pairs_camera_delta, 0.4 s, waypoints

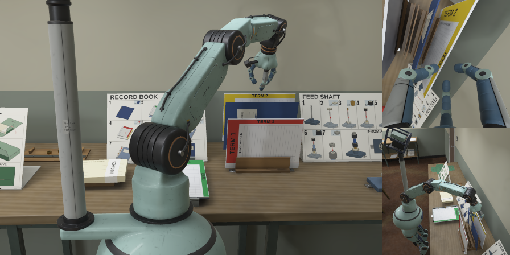R 284 -181 1539, -6 74 67, 3 -67 74, 36, tips 0 -26 147, 23 13 147, -23 13 147. Base. Camera 683, 1 -94 -34

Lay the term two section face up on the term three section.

position x=+2 y=+1 z=+4 rotation rx=+1.8 ry=-2.0 rz=-3.7 grip=+1 index index_x=+1 index_y=+0 index_z=+0 middle middle_x=+0 middle_y=+0 middle_z=+0 | base forward=+0 left=+0 turn_left=+0.0
